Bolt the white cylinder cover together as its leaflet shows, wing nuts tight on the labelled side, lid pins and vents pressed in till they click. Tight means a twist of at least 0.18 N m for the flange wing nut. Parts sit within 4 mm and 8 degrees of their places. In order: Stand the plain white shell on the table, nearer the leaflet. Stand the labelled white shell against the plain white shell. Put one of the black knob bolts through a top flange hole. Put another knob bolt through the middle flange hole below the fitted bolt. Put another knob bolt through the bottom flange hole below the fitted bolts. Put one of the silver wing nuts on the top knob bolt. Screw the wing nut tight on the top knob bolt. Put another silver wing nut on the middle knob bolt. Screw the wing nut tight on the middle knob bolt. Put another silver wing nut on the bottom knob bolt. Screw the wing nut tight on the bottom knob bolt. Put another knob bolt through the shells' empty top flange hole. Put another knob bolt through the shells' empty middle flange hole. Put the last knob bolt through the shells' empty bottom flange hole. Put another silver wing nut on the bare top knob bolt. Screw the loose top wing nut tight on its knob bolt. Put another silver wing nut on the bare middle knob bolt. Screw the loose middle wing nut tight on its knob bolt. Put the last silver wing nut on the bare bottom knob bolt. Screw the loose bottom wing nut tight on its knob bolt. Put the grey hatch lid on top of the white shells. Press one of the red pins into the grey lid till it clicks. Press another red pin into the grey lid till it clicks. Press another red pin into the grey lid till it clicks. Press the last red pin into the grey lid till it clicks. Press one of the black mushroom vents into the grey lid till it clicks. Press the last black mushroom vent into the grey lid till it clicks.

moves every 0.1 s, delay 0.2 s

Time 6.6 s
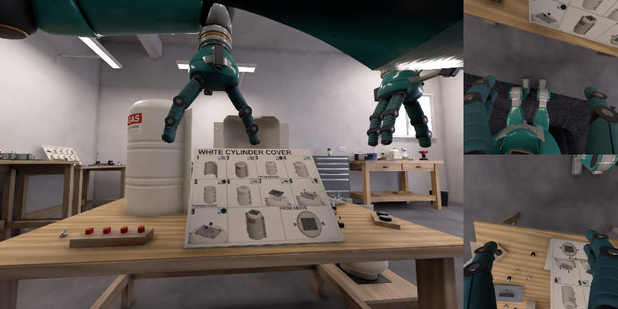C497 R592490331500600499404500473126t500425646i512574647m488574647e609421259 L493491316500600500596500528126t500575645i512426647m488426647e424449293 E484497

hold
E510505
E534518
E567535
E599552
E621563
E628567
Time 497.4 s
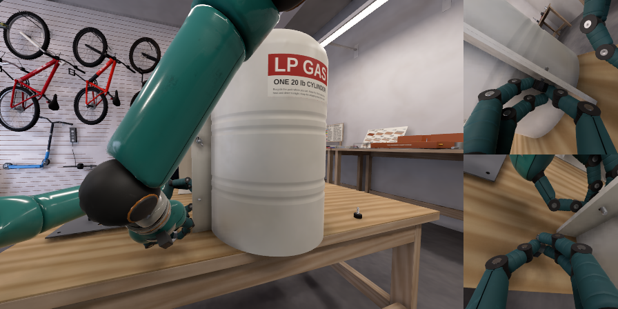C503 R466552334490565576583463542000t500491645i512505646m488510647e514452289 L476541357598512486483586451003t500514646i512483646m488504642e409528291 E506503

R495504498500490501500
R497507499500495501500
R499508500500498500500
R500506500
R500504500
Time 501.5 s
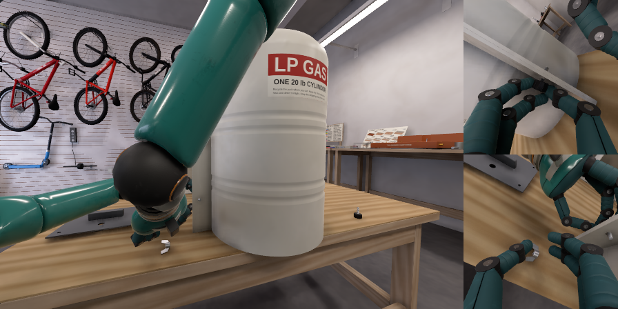C503 R463547332472564571571463561022t500479646i512518647m488519647e518446290 L476541357598512486483586451003t500514645i512483646m488504642e409528291 E506503

R500490501496512510500
R499487500493516514500
R499484500492520518500
R499483500491524520500
R499484500491525520500
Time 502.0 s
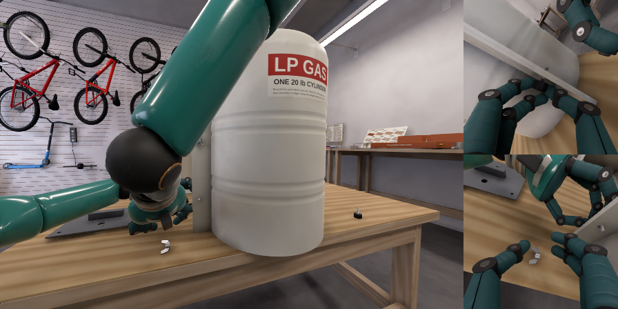C503 R462543332475565571584478549030t500476646i512523647m488523647e521445292 L476541357598512486483586451003t500514645i512483646m488504642e409528291 E506503

R498485500491526520500
R498486501491526520500
R499487501491526520500
R499490500492526520500
R498491500492526520500
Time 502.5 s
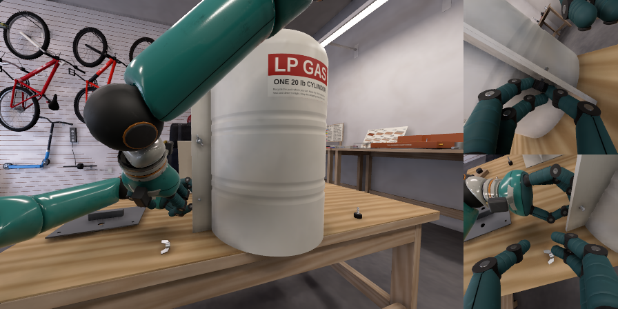C503 R462534332484570570598519504031t500475646i512523647m488523647e528445295 L476541357598512486483586451003t500514645i512483646m488504642e409528291 E506503

R499493501491526519500
R499494501491526518500
R498496500491527518500e503506503
R498497501492527518500e501505502
R499499501492527517500
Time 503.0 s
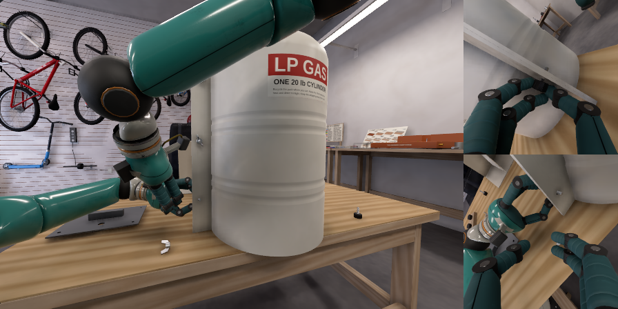C503 R461530332491577563573548452031t500475646i512523647m488523647e532449298 L476541357598512486483585451003t500514645i512483646m488504642e409528291 E506503

R499501500491527516500
R499502500490528516500
R499504501491528516500
R499505501491529516500
R499506501491529515500e500512503
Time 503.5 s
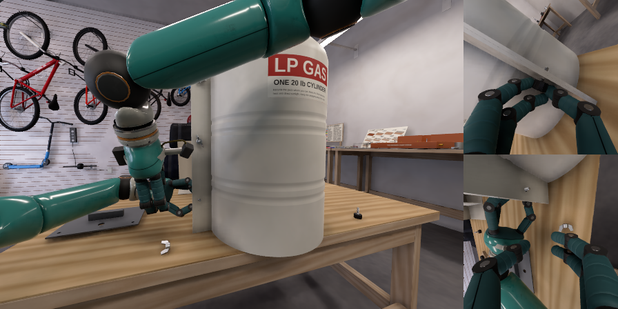C503 R460530332496585553521552417031t500475646i512523647m488523647e533454300 L476541357598512486483586451003t500514645i512483646m488504642e409528291 E506503

R499509501490529514500e500510502
R499511500490529513500
R499512501490529513500
R499513501489530512500
R499515501489530511500
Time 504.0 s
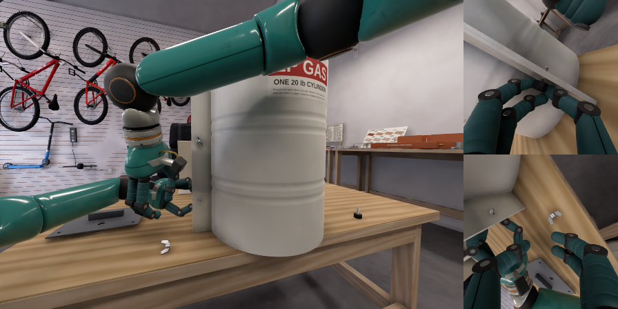C503 R460534332497592538459534415031t500475646i512523647m488523647e533461301 L476541357598512486483585451003t500514645i512483646m488504642e409528291 E506503

R499517501489529511500
R500516501490526510500
R500514501491522508500e503511501
R500510501494516505500e501506500
R499506500496510503500
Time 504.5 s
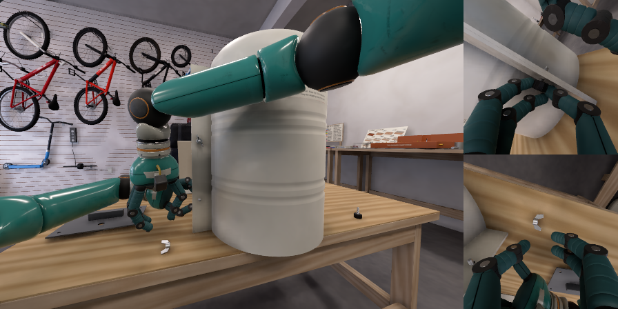C503 R459543332493598520415505447031t500475646i512523647m488523647e535471303 L476541357598512486483585451003t500514645i512483646m488504642e409528291 E506503

R499503500
R500501500
R500501500500500500500
hold
hold
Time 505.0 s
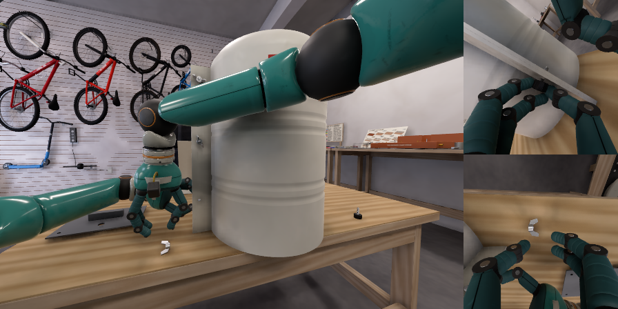C503 R459546332491599515407497463031t500475646i512523647m488523647e535474303 L476541357598512486483585451003t500514645i512483646m488504642e409528291 E506503

R500503499
R499508499500501500500
R499512498
R499513498500501500500 Lt500487495i500516494
R499511499
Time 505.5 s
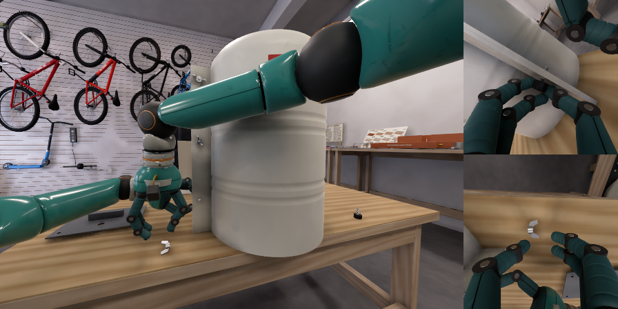C503 R459548332491599514407497463031t500475646i512523647m488523647e534475303 L476541357598512486483585451003t500514645i512483646m488504642e409528291 E506503

R500509500
R500506500
R500504500
hold
hold
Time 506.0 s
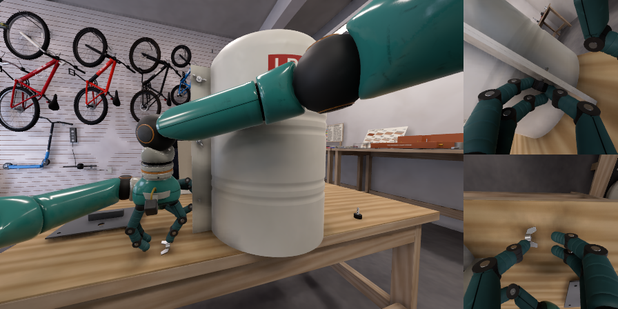C503 R458553332491599515407497464031t500475646i512523647m488523647e533479302 L476541357598512486483585451003t500514645i512483646m488504642e409528291 E506503

R501502500
R503503501
R505503501
R507503502
R507503503
